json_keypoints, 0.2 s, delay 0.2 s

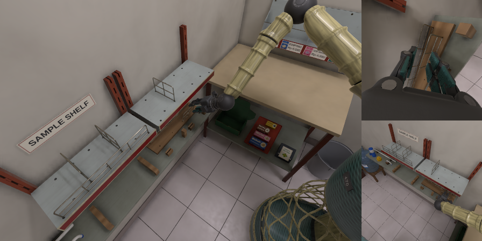R 801 -377 126, 74 -26 -62, -58 22 -79, 33. Base. Camera 617 352 951, 22 -58 -79, -96 -29 -6
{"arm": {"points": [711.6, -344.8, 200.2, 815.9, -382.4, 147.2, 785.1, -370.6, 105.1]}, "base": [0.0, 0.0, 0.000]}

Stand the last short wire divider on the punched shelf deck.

{"arm": {"points": [734.3, -351.7, 173.4, 835.9, -388.4, 116.7, 810.5, -378.6, 82.0]}}
